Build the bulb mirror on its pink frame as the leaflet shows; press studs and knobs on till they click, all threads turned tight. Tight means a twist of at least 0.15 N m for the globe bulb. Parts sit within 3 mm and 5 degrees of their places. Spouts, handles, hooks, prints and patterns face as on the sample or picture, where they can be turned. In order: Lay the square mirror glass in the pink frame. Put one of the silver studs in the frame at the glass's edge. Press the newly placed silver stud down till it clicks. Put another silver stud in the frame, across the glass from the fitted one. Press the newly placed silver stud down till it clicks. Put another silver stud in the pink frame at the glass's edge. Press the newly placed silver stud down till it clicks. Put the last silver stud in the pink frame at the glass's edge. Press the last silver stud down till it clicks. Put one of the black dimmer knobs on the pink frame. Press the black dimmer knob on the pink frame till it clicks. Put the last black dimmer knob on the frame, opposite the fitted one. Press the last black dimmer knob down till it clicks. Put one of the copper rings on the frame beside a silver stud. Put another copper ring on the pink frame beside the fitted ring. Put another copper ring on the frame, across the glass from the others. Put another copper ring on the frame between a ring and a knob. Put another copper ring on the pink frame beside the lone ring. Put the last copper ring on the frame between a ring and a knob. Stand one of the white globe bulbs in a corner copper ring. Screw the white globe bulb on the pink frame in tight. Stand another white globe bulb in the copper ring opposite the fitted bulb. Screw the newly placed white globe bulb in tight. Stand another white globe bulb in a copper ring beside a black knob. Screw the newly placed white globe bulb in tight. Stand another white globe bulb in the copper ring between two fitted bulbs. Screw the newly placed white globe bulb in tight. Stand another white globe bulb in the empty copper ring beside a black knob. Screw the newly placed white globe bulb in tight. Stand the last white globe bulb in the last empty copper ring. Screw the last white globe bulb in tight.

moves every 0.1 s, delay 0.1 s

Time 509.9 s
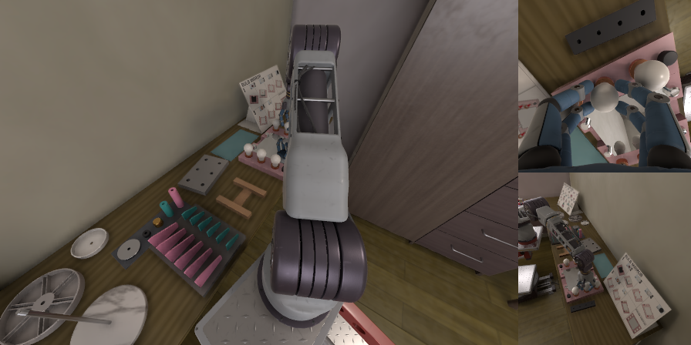C545 R540622458501600500569499428033t519475646i518524646m482525646r482474646e531523371

R500500500500444500500
R500500500500444500500
R500500500500444500500i500501500r500499500
R500500500499444500500m500500501
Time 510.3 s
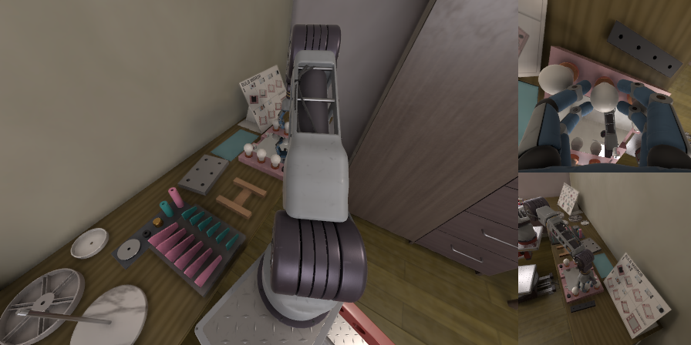C545 R540622458501600500600499504037t519473646i518526646m482527646r482474646e531522370

R500500500499445500500
R500500500500445500500
R500500500500444500500
R500500500500444500500
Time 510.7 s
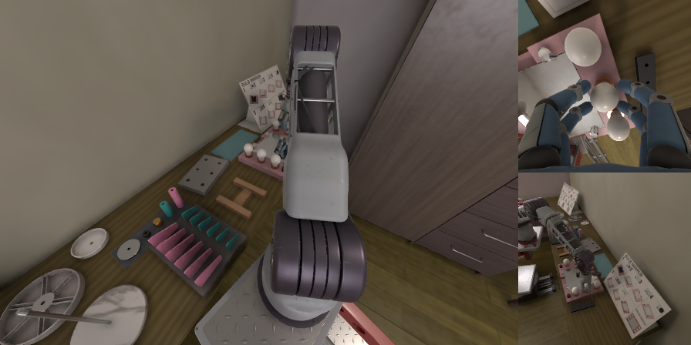C545 R540622458501600500556499583038t519473646i518527646m482527647r482473646e531523371

R500500500500444500500
R500499500500444500500
R500500500500444500500
R500500500500444500500
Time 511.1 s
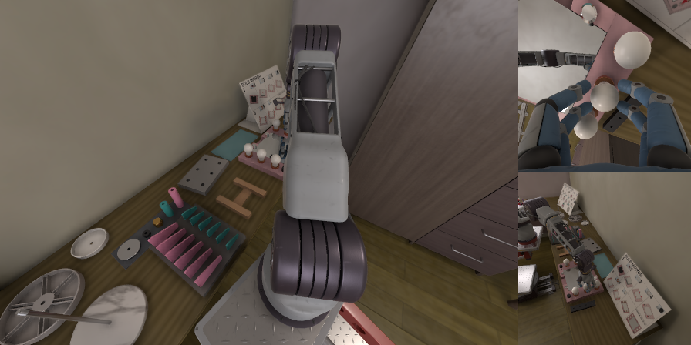C545 R540622458501600500475500597038t519473646i518527646m482527647r482473646e531522371

R500500500500444500500
R500500500500444500500
R500500500500444500500
R500500500499444500500
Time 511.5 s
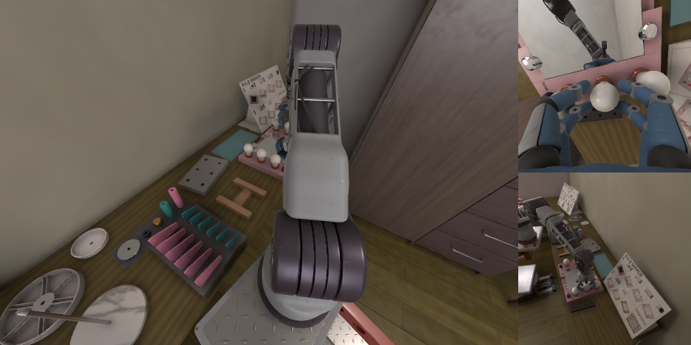C545 R540622458501600500411500546038t519473646i518527646m482527647r482473646e531522370

R500500500500444499500
R500501500500444500500
R500500500500445500500
R500501500500445500500
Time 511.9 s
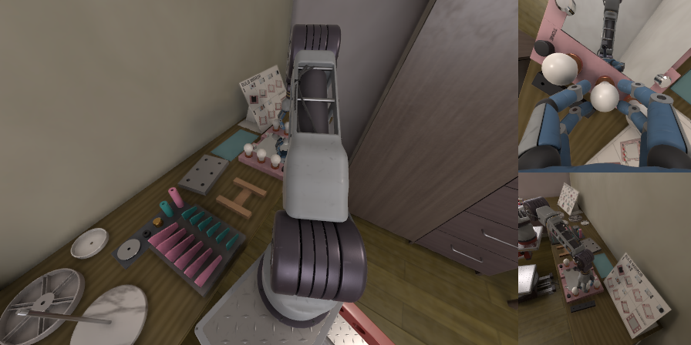C545 R540622458501600500403501474038t519473646i518527646m482527647r482473646e531523371

R500499500500444500500
R500500500500444500500
R500500500500448500500
R500500500500467500500
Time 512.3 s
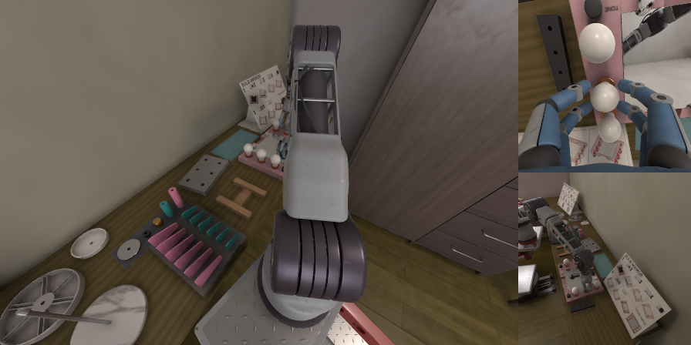C545 R540622458501600500454500411038t519473646i518527646m482527647r482473646e531523371

hold
hold
hold
Rt500503500i500497500m500496499r500503500
R500499500t500504500i500496500m500494499r500504500
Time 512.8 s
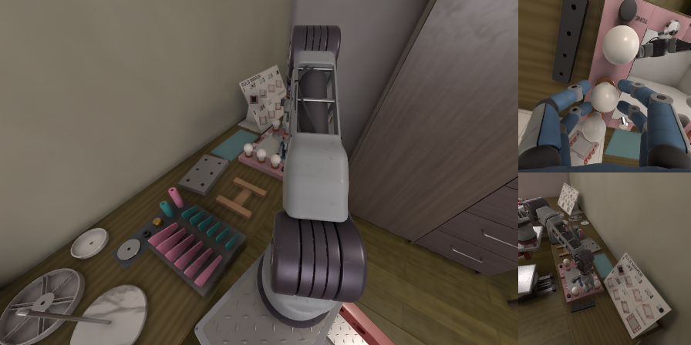C545 R540622458501600500472500404038t519473646i518527646m482527647r482473646e531523371

R500499500500501500500t500504500i500496500
R500500500500506500500t500504500i500496500m500497500r500504500
R500500500500525500500t500503499i500495499m500495499r500505499
R500500500500545500500t500510497i500485495m500484495r500515495
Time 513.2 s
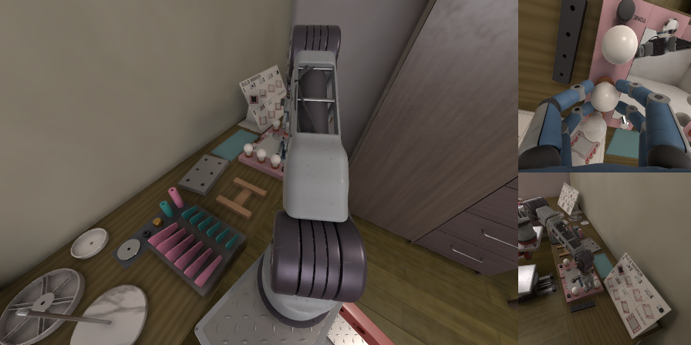C545 R540622458501600500464500407028t519478646i518522646m482522646r482477646e531523371

R500500500500554500500t500514495i500480492m500479492r500520493
R500500500500556500500t500512495i500482493r500518493
R500499500500556500500m500482493
R500499500500556500500t499510496i500485494m500483493r500516494
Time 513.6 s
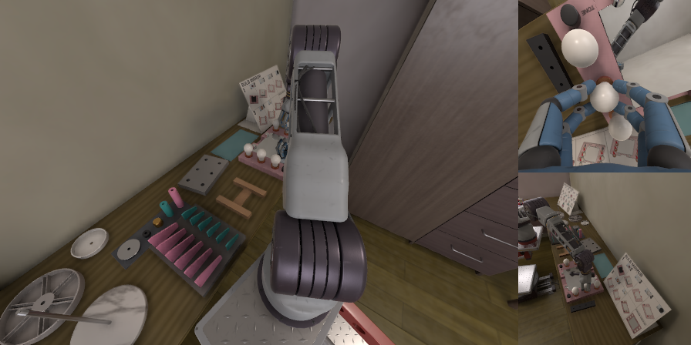C545 R540622458501600500404501471022t519481645i518519645m482519646r482480645e531523371

R500499500500556500500t499509497i500486495m500485494r500514495
R500499500500556500500t499508497i500487495
R500499500500556500500i500487496m500486495r500513496
R500499500500556500500t499508497i500488496m500487495r500512496
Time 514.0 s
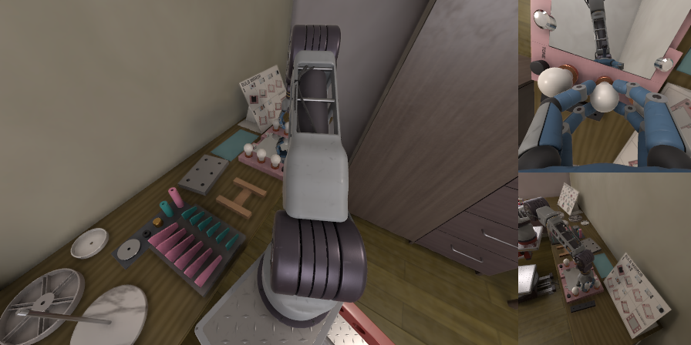C545 R540622458501600500410501543023t519481645i518519645m482519646r482480645e531523371

R500499500500556500500
R500499500500556500500
R500499500500556500500t500507497
R500499500500556500500i500489496
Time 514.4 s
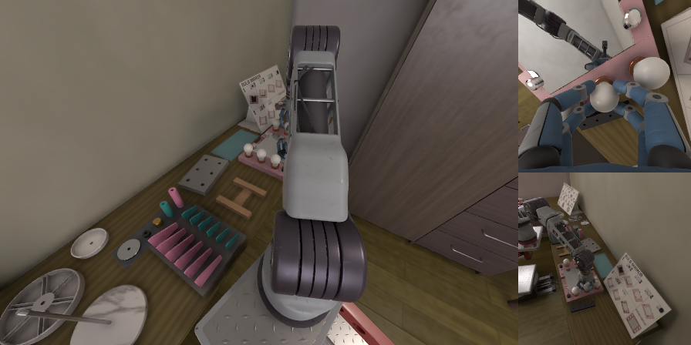C545 R540622458501600500482500598023t519480645i518519645m482519646r482480645e531523371

R500499500500556500500
R500499500500556500500t499508497i500488496r500513496
R500499500501556500500t499509497i500487495m500485494r500514495
R500499500501556500500i500486495
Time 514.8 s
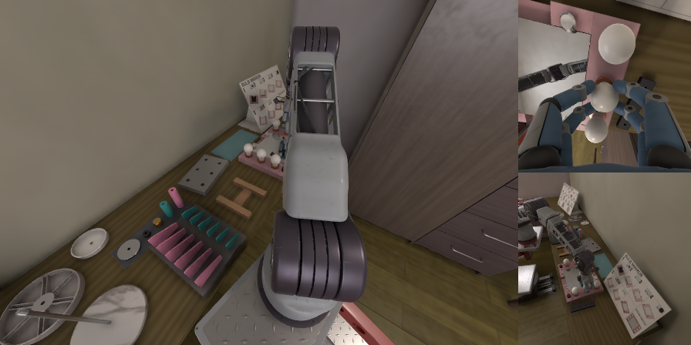C545 R540622458501600500553500585023t519480645i518519645m482519646r482480645e531523371

R500499500500556500500
R500499500500556500500
R499499500501556500500
R499499500501556500500i500487496m500486495r500513496
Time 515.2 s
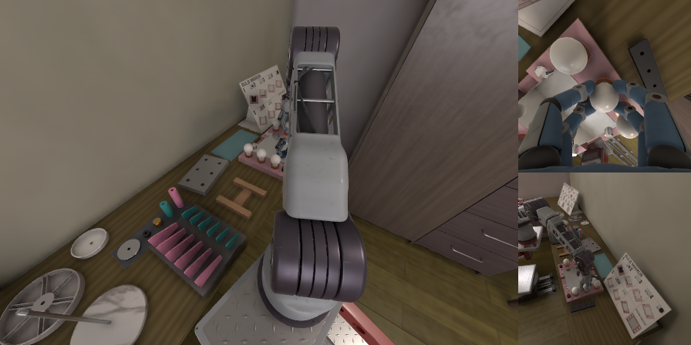C545 R540623458501600500599499517023t519480645i518519645m482519645r482480645e531523371

R499499500500556500500
R500499500500556500500
R500499500500556500500t499507498i500488496r500512496
R500499500501556500500m500487495
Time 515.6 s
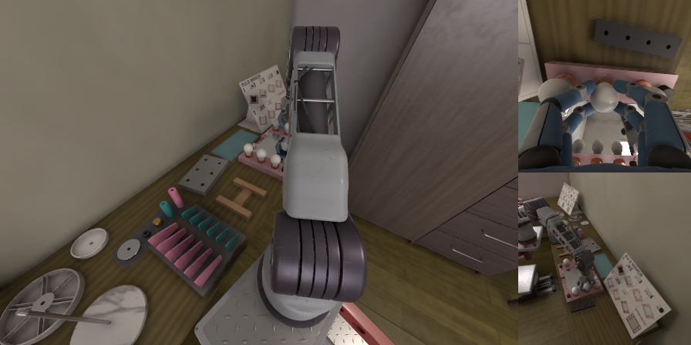C545 R540623458501600500578499438023t519481645i518519645m482519646r482480645e531523371

R499499500501556500500i500489496r500511496
R499499500500552500500t500507498m500488496r500511497
R500499500500533500500t500506498i500490497m500489496r500510497
R500499501500512500500i500491497r500509497
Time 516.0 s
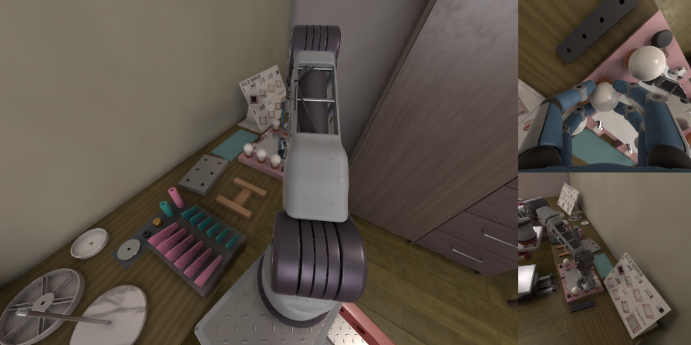C545 R540623458501600500510500400023t519480646i518519645m482519646r482480645e531523371

Rt499505498m500490497
Ri500492498m500491497r500508498
Rt499503499i500494499m500493498r500506499
Rt500501499i500498499m500497499r500502499
R500499500500499500500t501500500i500500499m500500499r500500499
R500500500500498500500t500499500i500501500m500501500r500499500
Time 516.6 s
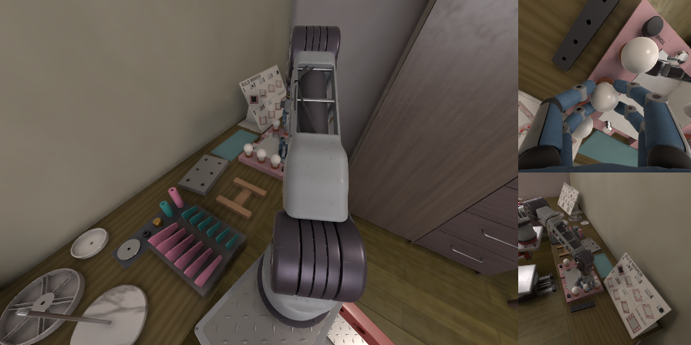C545 R540623458501600500508500400025t519480646i518521646m482521646r482479645e531523371

R500500500500494500500t500499500
R500499500500476500500i500501500m500501500r500499500
R500500500500457500500t500497500i500502500m500503500r500497500
R500500500500448500500t500496500i500503500m500504500r500496500
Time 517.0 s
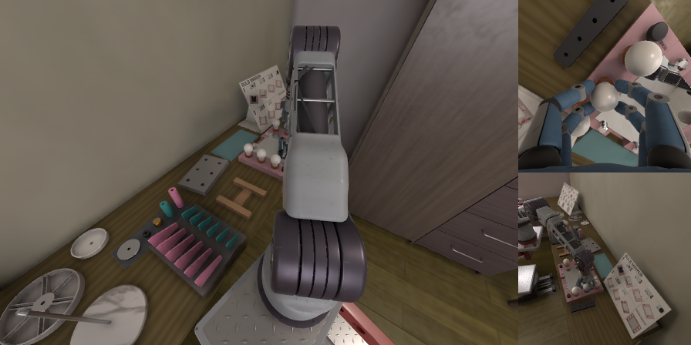C545 R540622458501600500533500406028t519478646i518523646m482522646r482477646e531523371

R500500500500446500500t500496500r500497500
R500500500500446500500r500499500
R500500500500446500500i500502500m500501500r500499500
R500500500500446500500t499499501m500501501r500499501
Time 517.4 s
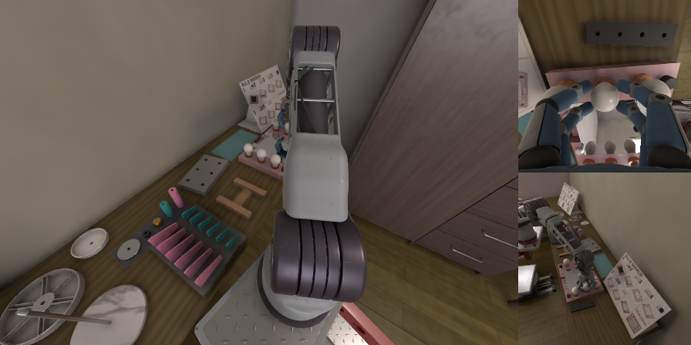C545 R540622458501600500595499468035t519474646i518525646m482526646r482475646e531523371

R500500500500446500500
R500500500500446500500r500499501
R500500500500446500500m500501500
R500500500500446500500i500501501
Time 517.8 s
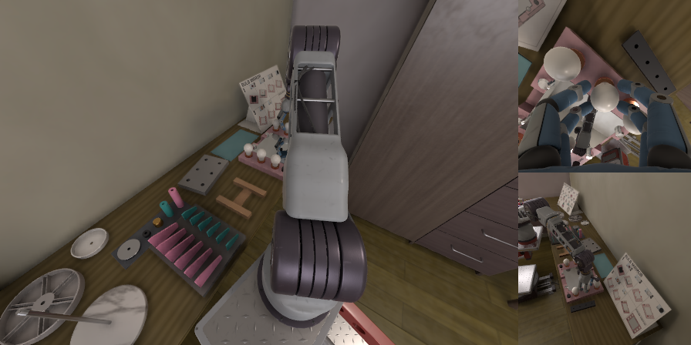C545 R540622458501600500593499538037t518473647i518526646m482527647r482473647e531523371

R500500500500446500500
R500500500500446500500
R500500500500446500500
R500500500500446500500
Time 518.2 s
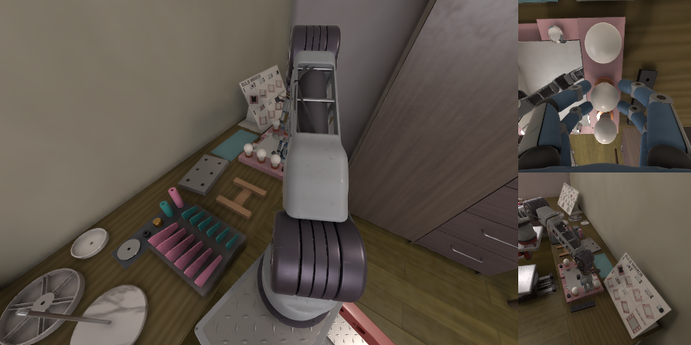C545 R540622458501600500536499593038t518473647i518528647m482527647r482473647e531523371

R500500500500446500500
R500500500499446500500
R500500500499446500500
R500501500500446500500
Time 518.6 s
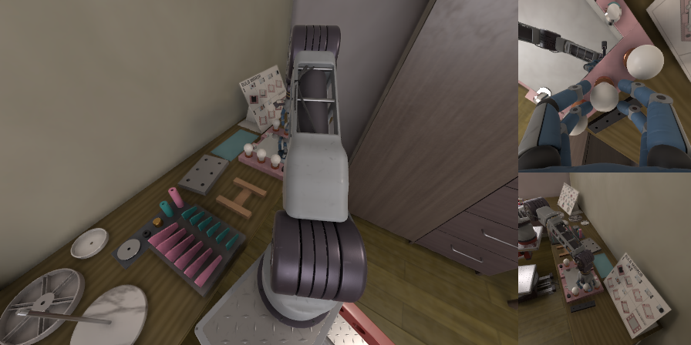C545 R540622458501600500448501585038t518473647i518528647m482527647r482473647e531523371

R500500500500450500500
R500500500500468500500
hold
hold
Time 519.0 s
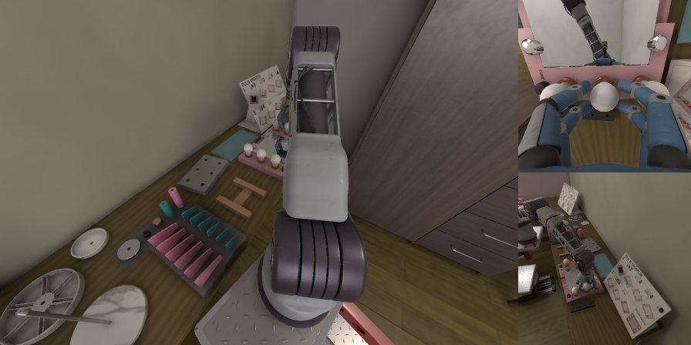C545 R540623458501600500414501551038t518473647i518528647m482527647r482473647e531523371

hold
Rt500504500i500496500m500496500r500504500
Rt500506500i500494500m500495500r500505500
R501500500500501500500t500506500m500495500r500505500
R501500500500506500500t500501500i500498500m500499500r500501500
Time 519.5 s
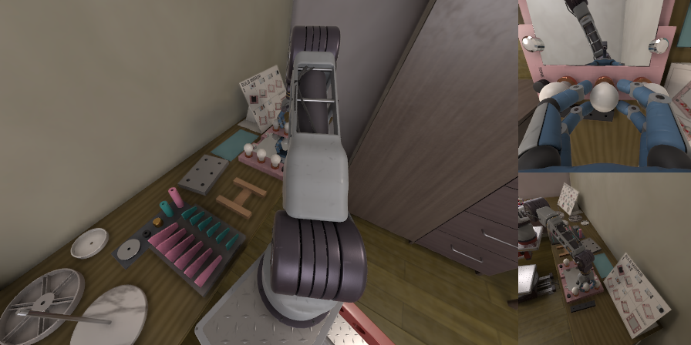C545 R540623458501600500414501551030t518477647i518524647m482524647r482476647e531523371

R500500500500526500500t500506498i500491497m500491497r500509497
R499500500500546500500t500509496i500487495m500487495r500513495
R500500500500555500500t500508497i500489496m500490497r500510497
R500499500500557500500t500508497i500489496m500490497r500511497
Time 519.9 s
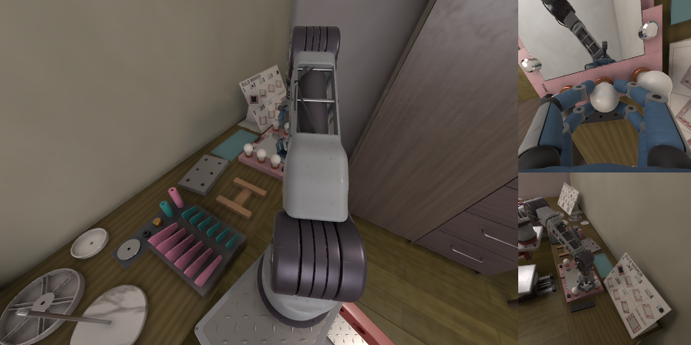C545 R540623458501600500447501585024t518480646i518520646m482520645r482480645e531523371

R500499500500558500500t500510496i500485495m500486495r500515495
R500499500500558500500t500512495i500482493m500483493r500518493
R500499500501557500500t500513495i500480492m500481493r500519492
R500499500501557500500
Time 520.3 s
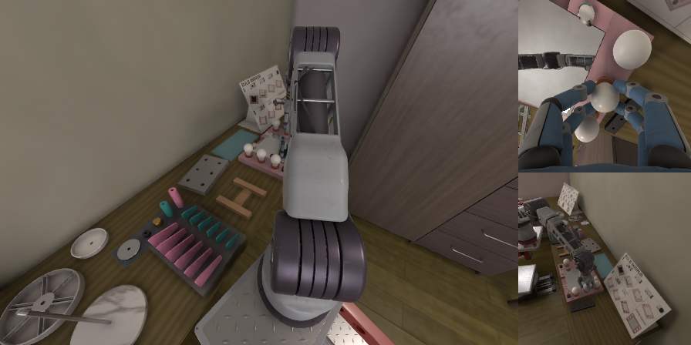C545 R540623458501600500531500595022t519481645i518519646m482519645r482481645e531523371

R500498500500557500500
R500498500500557500500
R500499500500558500500r500518493
R500499500500555500500
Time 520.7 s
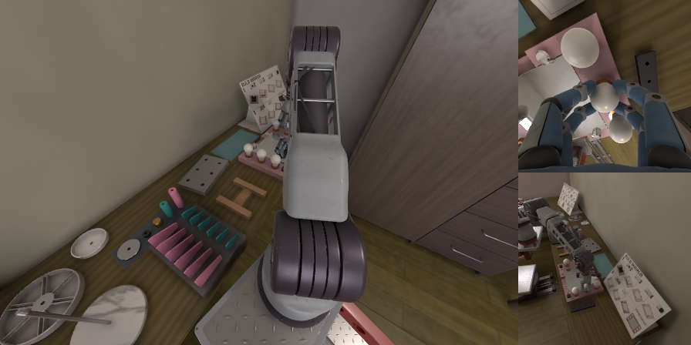C545 R540623458501600500592499539022t519481645i518519646m482519645r482481645e531523371

R500498500500541500500i500482493m500483494
R500498500500526500500
R500498500500519500500
R500498500500518500500
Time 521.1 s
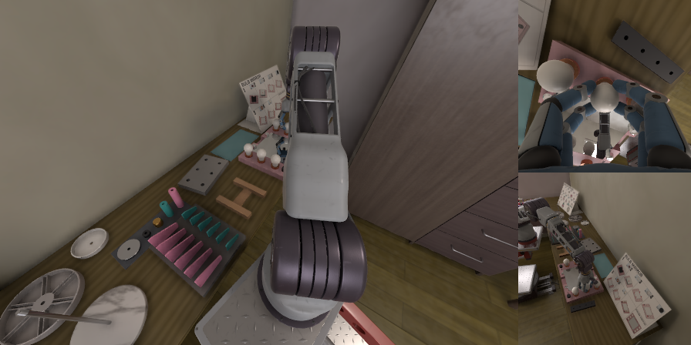C545 R540623458501600500599499485022t519481645i518519646m482519645r482481645e531523371

R500499500500518500500
R500499500500518500500
R500498500500517500500t499511496i500483493r500517494
R500498500500517500500
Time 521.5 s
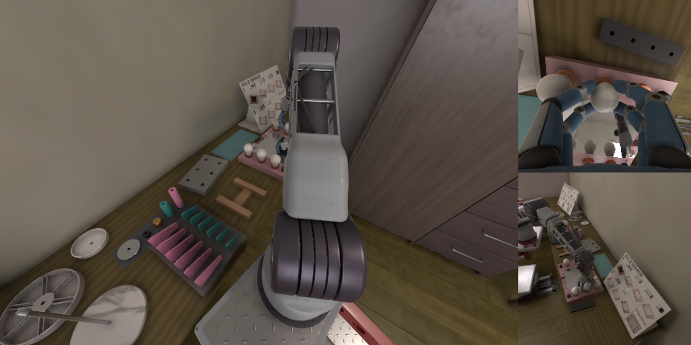C545 R540623458501600500591499459022t519481645i518519646m482519645r482481645e531523371

R500498500500518500500
R500499500500518500500
R500499500500518500500
R500499500500517499500
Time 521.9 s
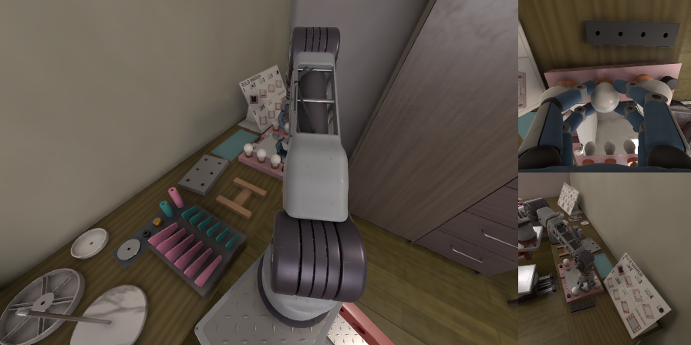C545 R540623458501600500575499434022t518481646i518519646m482520645r482481645e531524371

R500499500500513499500
R500498500501509500500t500511496i500484494m500484494r500516494
R500498500501507500500
R500499500500506500500
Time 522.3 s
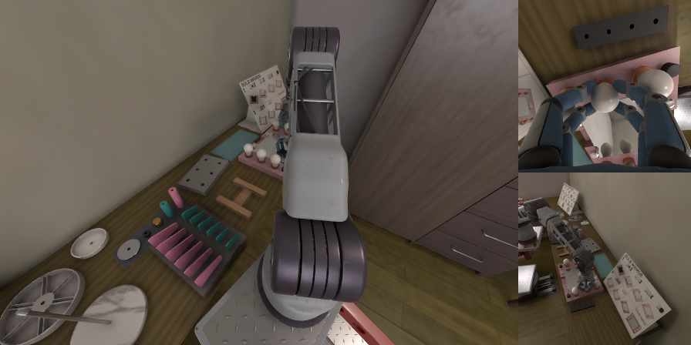C545 R540623458501600500565500424022t518481646i518519646m482520646r482481645e531523371

R500500500500498500500
hold
hold
hold
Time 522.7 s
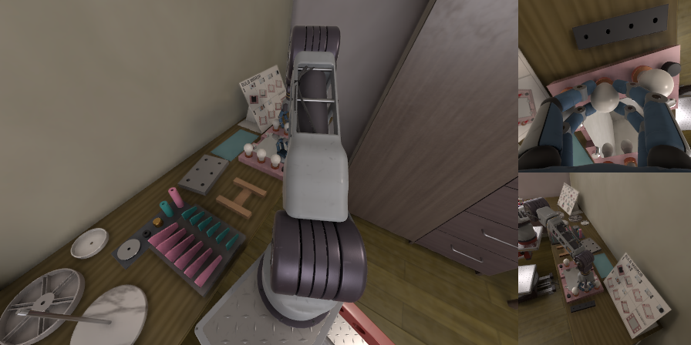C545 R540623458501600500566500425022t519481646i518519646m482519645r482481645e531523371

hold
R500500500500506500500
R500500500499512500500
R500500500499514500500t500510497i500485495m500485495r500515495
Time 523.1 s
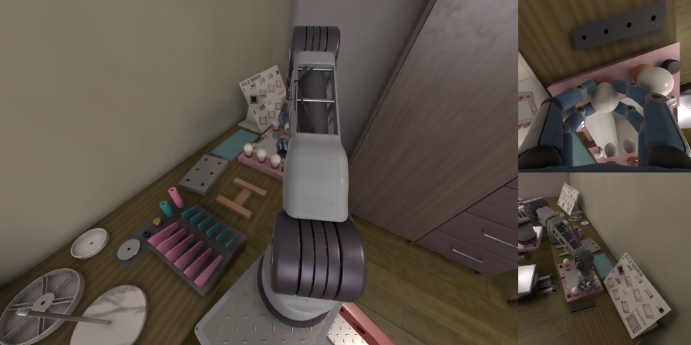C545 R540623458501600500559499419022t518481646i518519646m482520645r482481645e531524371

R500499500500514500500
R500500500500496500500
hold
hold
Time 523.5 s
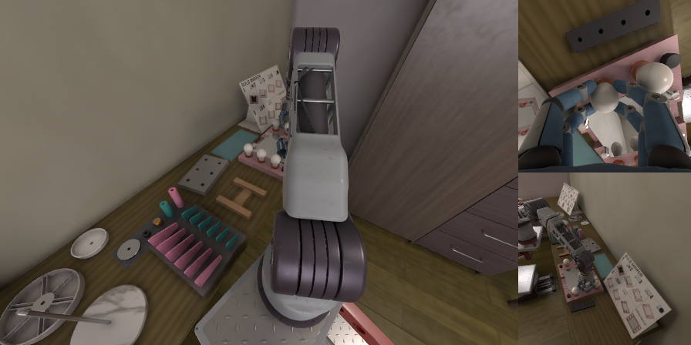C545 R540623458501600499559499419021t519482646i518519646m482519646r482481646e531524371

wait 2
Rt499505498i500492497m500491497r500508497
Rt500501500i500499500m500499500r500501500
Rt500499500i500501500m500501500r500499500
hold
R500500500t500499500m500501500r500499500
Rt500499500i500501500
Rt500495500i500504500m500504500r500496500
Rt499490500i500509500m500510500r500491500
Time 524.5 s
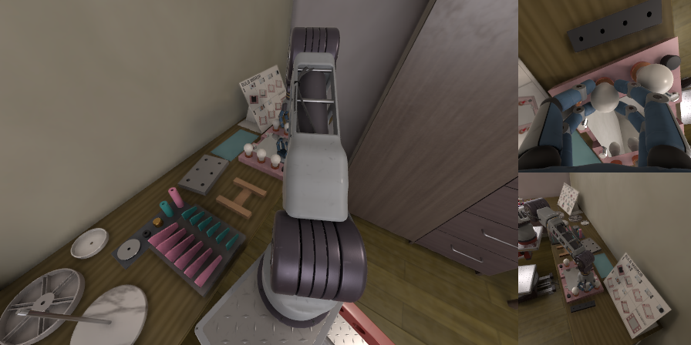C545 R540623458501600499558499419026t520479646i518522646m482522646r482479646e531524371

Rt499488500i500513500m500515500r500486500
Ri500509500m500509500r500491500
Rm500504500
Rt500499500r500492501
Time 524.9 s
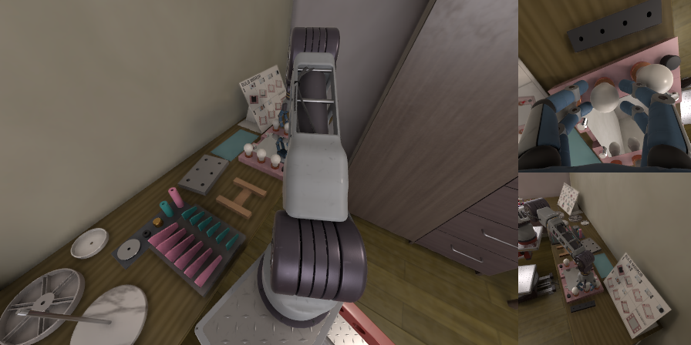C545 R540623458501600499558499419045t519467646i518528646m482534646r482473646e531524371

Ri500507500r500491501
Ri500508501r500490501
R500497500i500509501r500489501
R500491500i500510501r500488501
R500483500i500510501r500488501
R500474499i500504500r500495500
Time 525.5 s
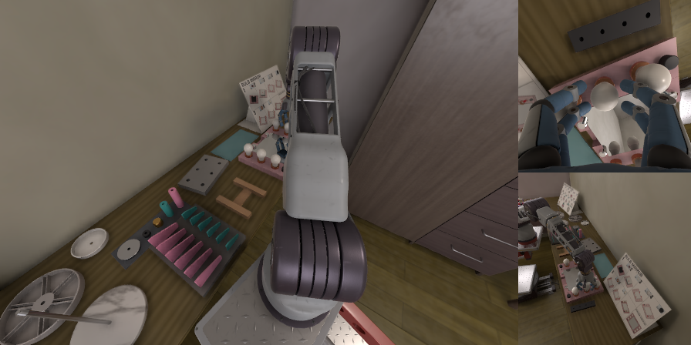C545 R540619458501600500558499419054t519467646i518536647m482534646r482462647e531522370

R499467495i500498500r500503500
R499462488i500496500r500506500
R498460482i500496500
R498460478
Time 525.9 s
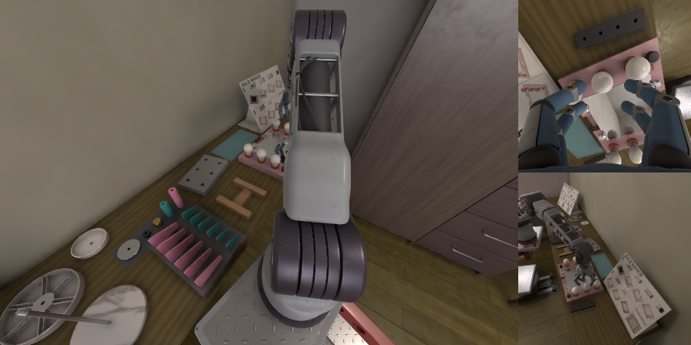C545 R540606455501600500558499419052t519467646i518535647m482534646r482465647e530511364

R498465479
R498473483
R498482488
hold
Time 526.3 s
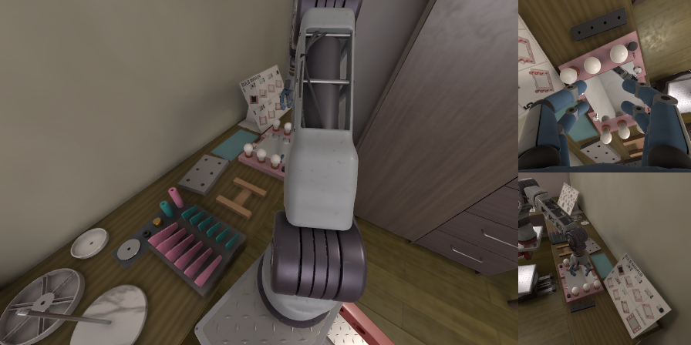C545 R539592447501600500558499419051t519467646i518534647m482534646r482467647e529501356

R500498499
hold
hold
hold
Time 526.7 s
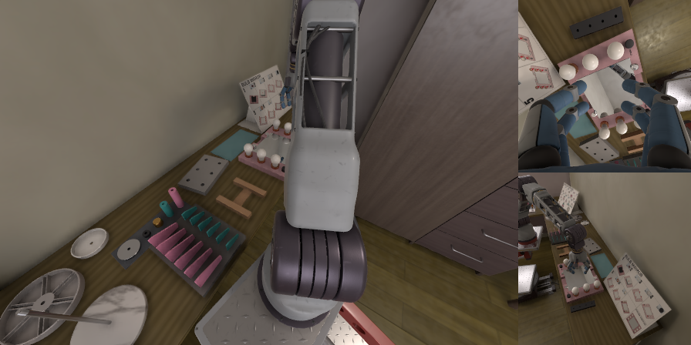C545 R539591446501600500558499419051t519467646i518533647m482534646r482467647e529500355

hold
hold
hold
hold
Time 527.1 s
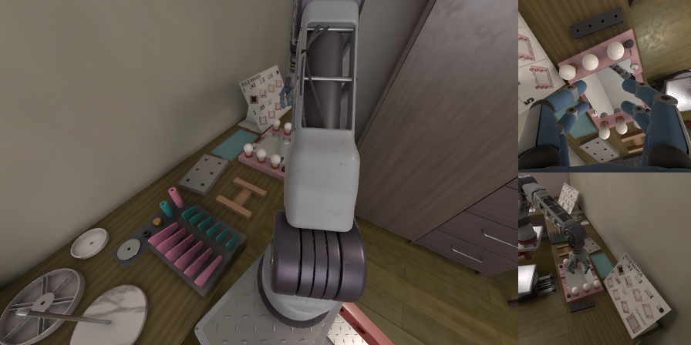C545 R539591446501600499558499419051t519467646i518533647m482534646r482467647e529500355

hold
hold
hold
hold
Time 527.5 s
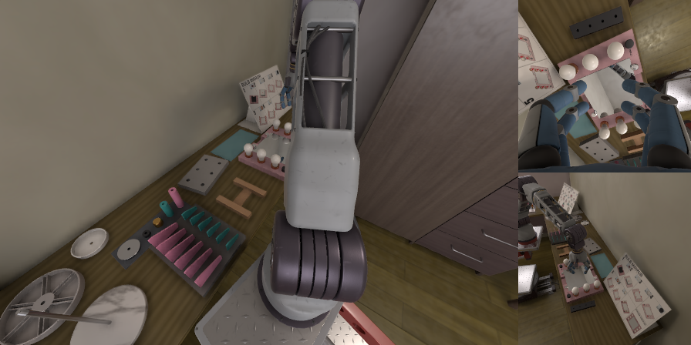C545 R539591446501600499558499419051t519467646i518533647m482534646r482467647e529500355

done
